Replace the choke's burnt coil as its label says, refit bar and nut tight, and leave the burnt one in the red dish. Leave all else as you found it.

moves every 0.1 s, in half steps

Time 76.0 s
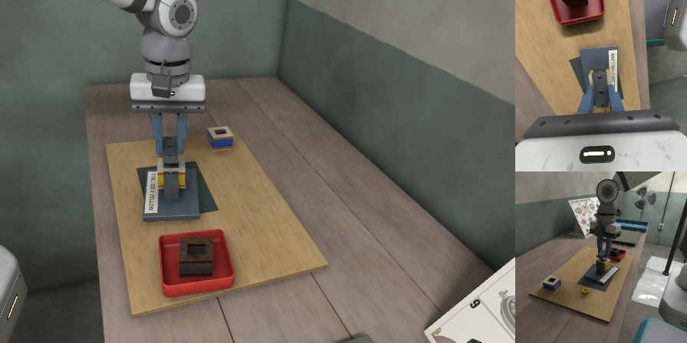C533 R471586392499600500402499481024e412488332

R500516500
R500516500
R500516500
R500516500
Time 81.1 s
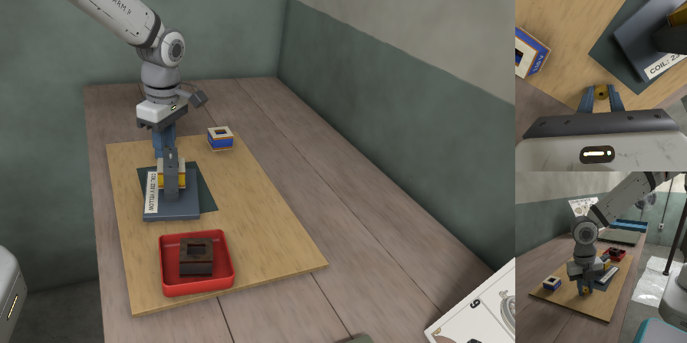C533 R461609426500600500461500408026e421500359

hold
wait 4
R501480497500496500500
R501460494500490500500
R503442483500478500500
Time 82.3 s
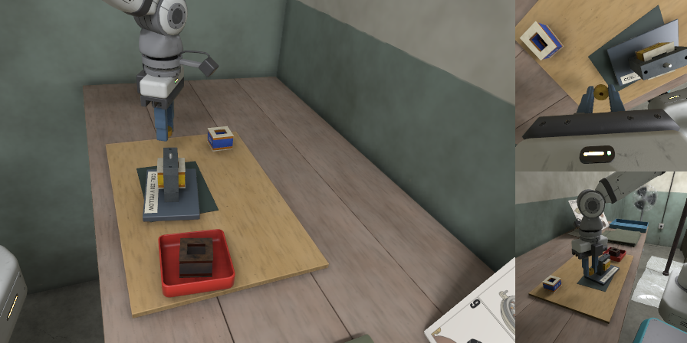C533 R464591417500600501492501400025e417493348

R515460450498464501500
R515466447500464500500
R515472447499464498500
R515476447499464498500
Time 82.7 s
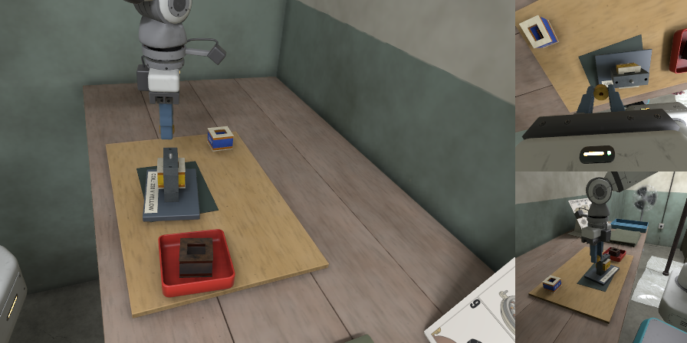C533 R467584406500600500520500402025e414490339

R514478448500464500500
R514482448500462500500
R514490452500464500500
R512498461500468500500
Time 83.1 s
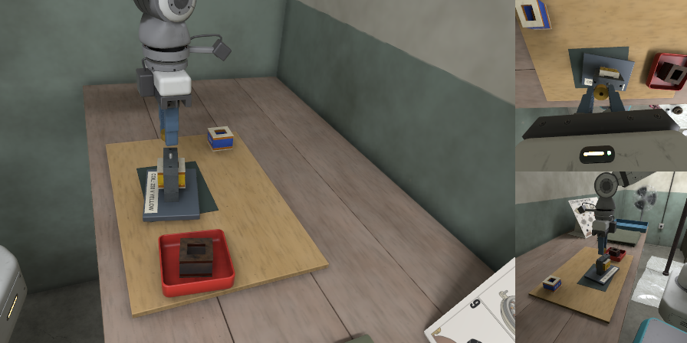C533 R470581395499600501545501411025e412488332

R507506471497472499500
R505506485499482498500
R502502496500494500500
R500498500
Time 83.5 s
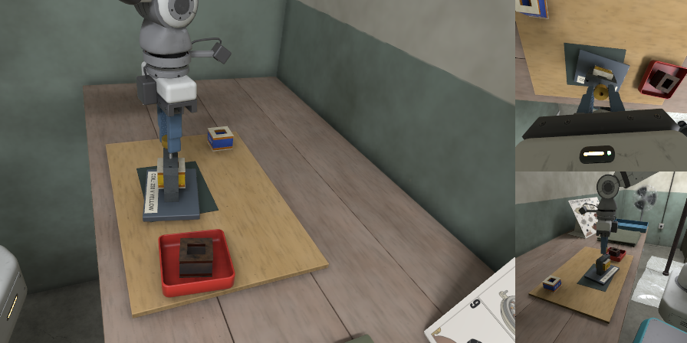C533 R471582392499600500555500416025e411487331

hold
hold
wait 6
R500506500
R503514501
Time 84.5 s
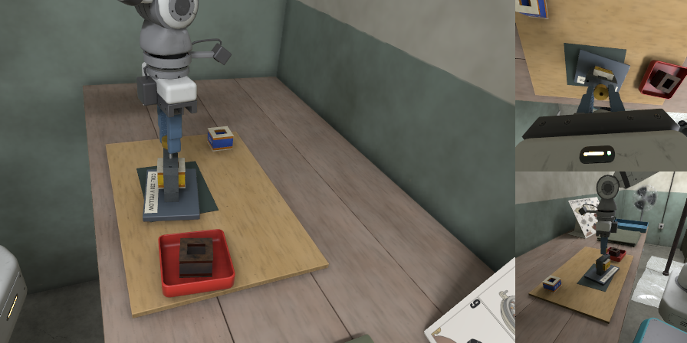C533 R471583392499600500554500416025e411488331

R503516501
R500514500
R498512501
R500510500
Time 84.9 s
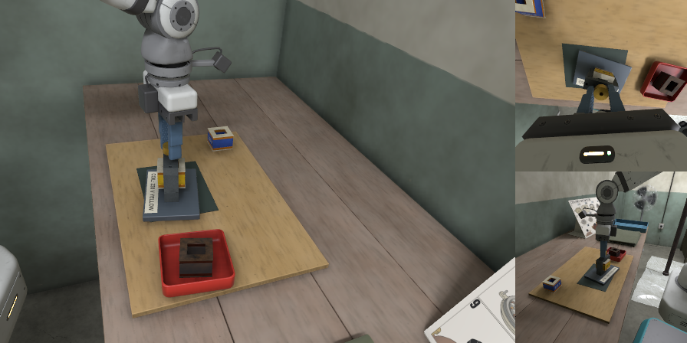C533 R471586392499600500554500416025e413488332

R500506500
hold
hold
R500502500500546500500
R500502500500592500500
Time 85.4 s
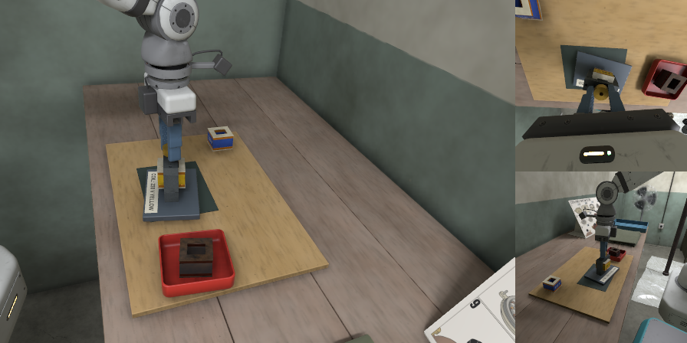C533 R471587392499600500543500410025e413488333

R500502500500610500500
R500502500500612500500
R500502500500612500500
R500502500500612500500
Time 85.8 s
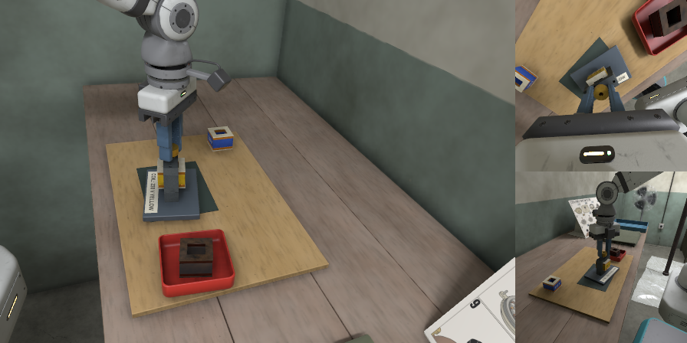C533 R471587392499600500463500407025e413488333

R500502500500614500500
R501502502500614500500
R501502502500612500500
R501502502500612500500
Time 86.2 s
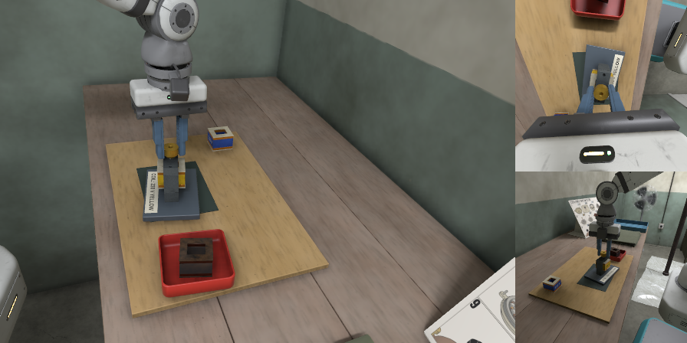C533 R471587392499600500406499466025e413488333

R501502502500612500500
R501502502500612500500
R501502502500612500500
R501502502500612500500
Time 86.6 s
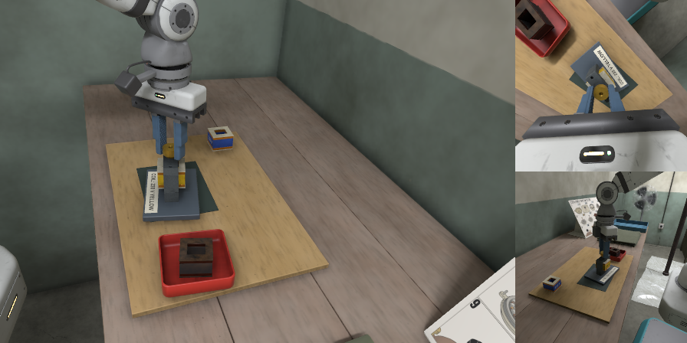C533 R471587392499600500412500547025e413488333

R503502501500612500500
R503502501500612500500
R503502501500614500500
R503502501500614500500
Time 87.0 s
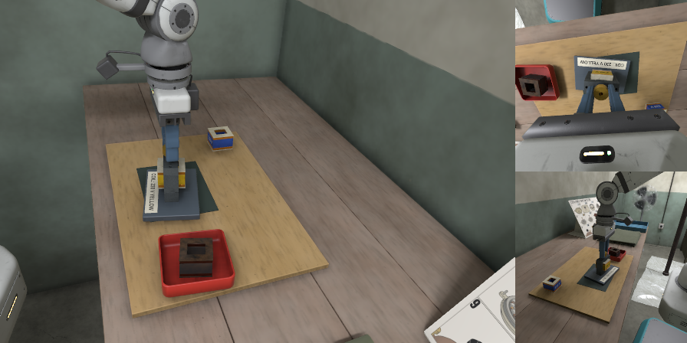C533 R471587392499600500465500594025e413488333

R503502501500612500500
R503502501500612500500
R503502501500612500500
R503502501500612500500
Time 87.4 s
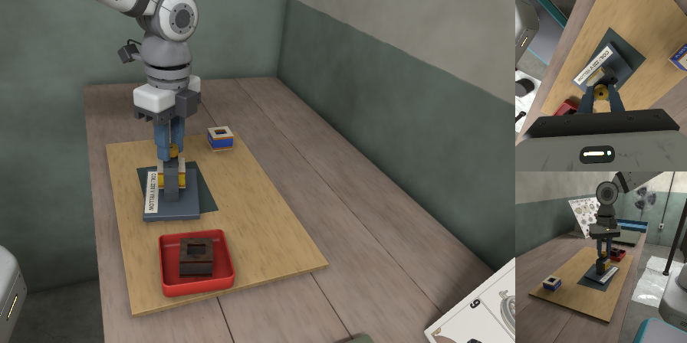C533 R471587392499600500555500583025e413488333

R502502499500612500500
R502502499500612500500
R502502499500612500500
R502502499500612500500
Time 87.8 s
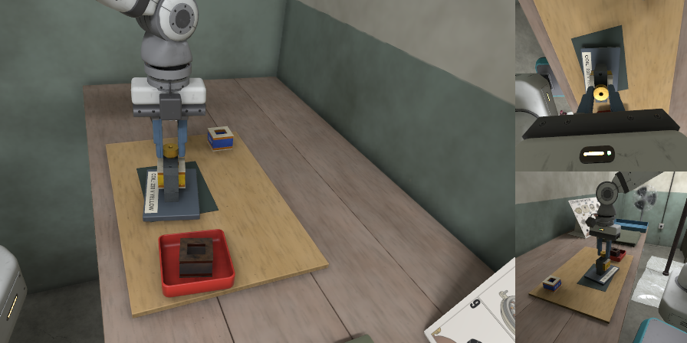C533 R471587392499600500599501515025e413488333

R502502499500614500500
R502502499500606500510
R502502499500566500507
R500502500500524500500
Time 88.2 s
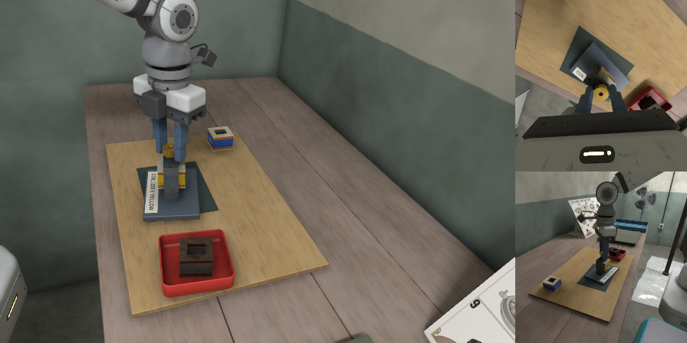C533 R471587392499600500585500448035e413488333

hold
R500500500
hold
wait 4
R500498500500454500500
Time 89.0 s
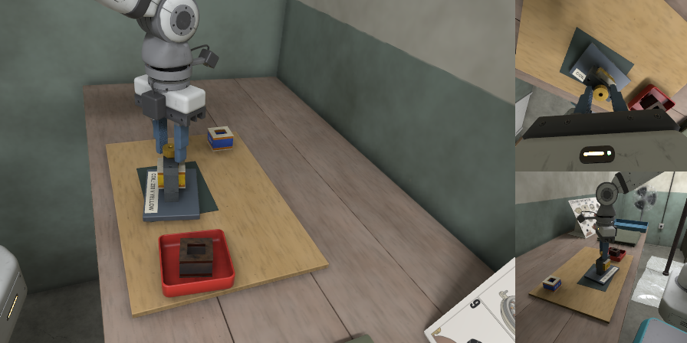C533 R471587392499600500584500446032e413488333

R500498500500408500500
R500500500500390500500
R500500500500388500500
R500500500500388500500
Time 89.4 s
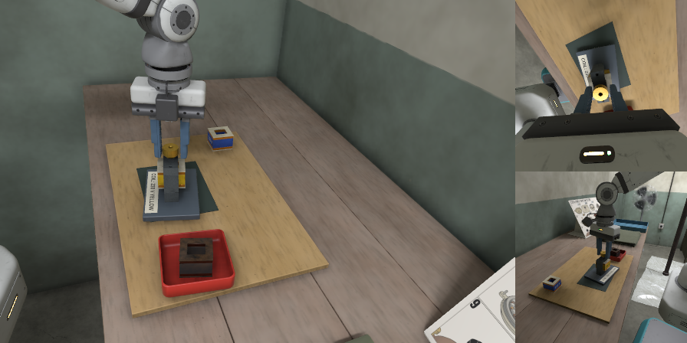C533 R471587392500600500598501519032e413488333

R498498501500388500500
R498498501500388500500
R500500500500390500500
R500500500500390500500
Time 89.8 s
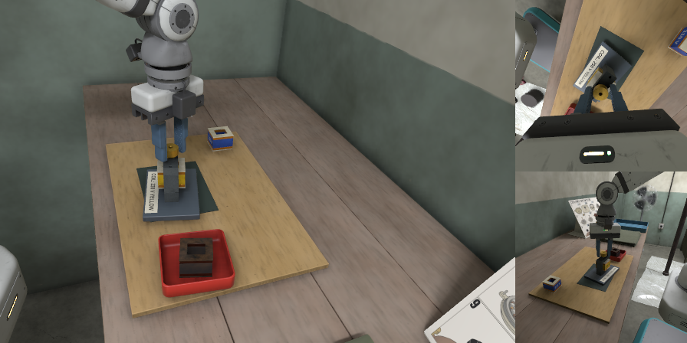C533 R471587392500600500552500585032e413488333

R500500500500388500500
R500498500500388500500
R500498500500388500500
R500500500500388500500
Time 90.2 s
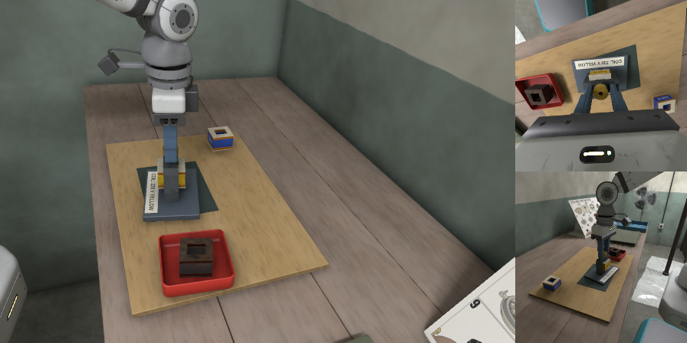C533 R471587393500600500471500596032e413488333

R500500500500388500500
R500500500499390498500
R500498500499390498500
R499498498500388500500
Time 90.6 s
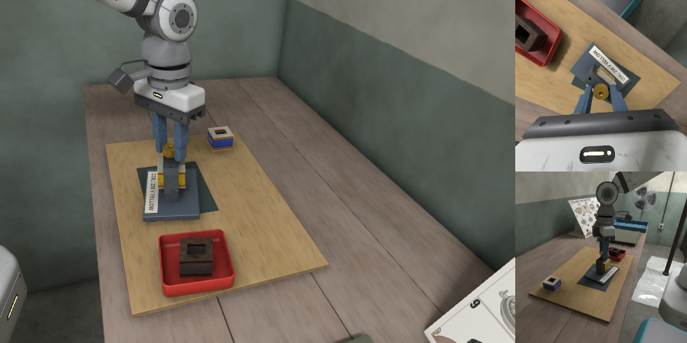C533 R471587393500600500410500543032e413488333

R500500500500388500500
R500500500500388500500
R500500500500388500500
R500498500499390498500
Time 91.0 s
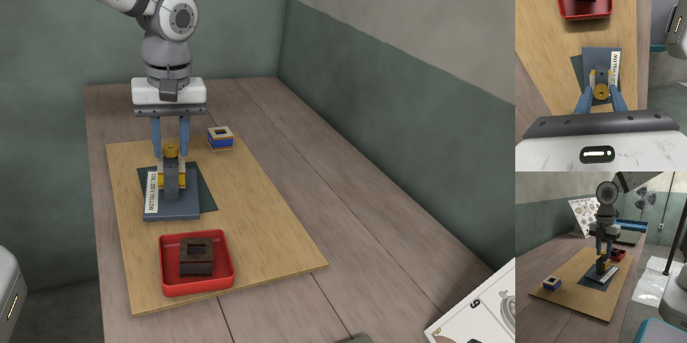C533 R471587392499600500408500462032e413488332

R500498500499390498500
R498500501500388500500
R500500500500388500500
R500500500500388500500
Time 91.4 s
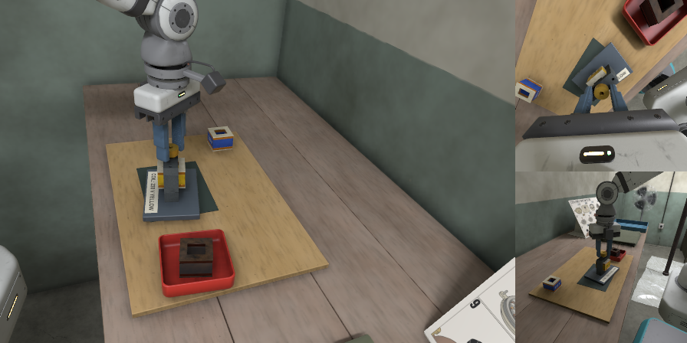C533 R471587393500600500466500406032e413488332

R500498500500388500500
R500500500500388500500
R500500500499396498500
R500500500499436498500
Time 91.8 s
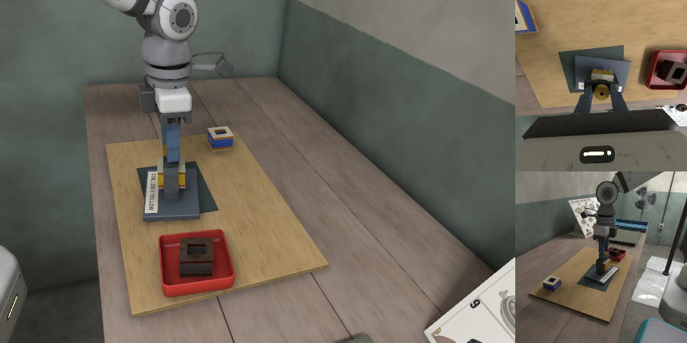C533 R471587393500600500545500411032e413488333

R500498500500478500500
hold
R500500500500500500490
hold
